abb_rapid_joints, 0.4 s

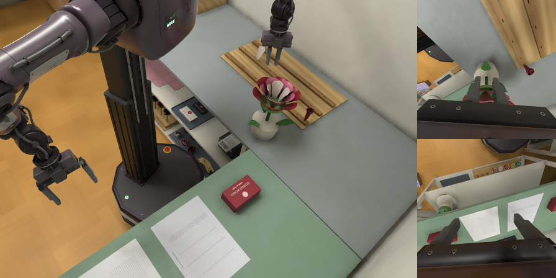R joints -42 102 -81 118 60 -10 105, 69 -449 959, 42 0 -91, 42 89 19, 110. L joints 26 98 -57 120 -47 -1 51, 335 373 1020, 14 -20 -97, 87 49 2, 23. Torso joints 915. Base. Camera 569 -635 1822, -25 54 -81, 85 52 8
T_ROB_R: MoveAbsJ [-41.6,102.1,-81.4,118.3,59.6,-10.2,104.5], vmax, fine, tool0;
T_ROB_R: g_MoveTo 110.0;
T_ROB_L: MoveAbsJ [26.1,97.9,-57.4,119.9,-47.3,-0.7,50.6], vmax, fine, tool0;
T_ROB_L: g_MoveTo 23.5;
Set_torso [915.4];
Set_base [0.0,0.0,0.0];

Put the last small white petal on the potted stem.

T_ROB_R: MoveAbsJ [-41.6,102.2,-81.4,118.4,59.6,-10.2,104.5], vmax, fine, tool0;
T_ROB_L: MoveAbsJ [21.5,99.0,-61.7,104.2,-46.4,10.6,44.8], vmax, fine, tool0;
Set_base [0.1,0.0,0.0];
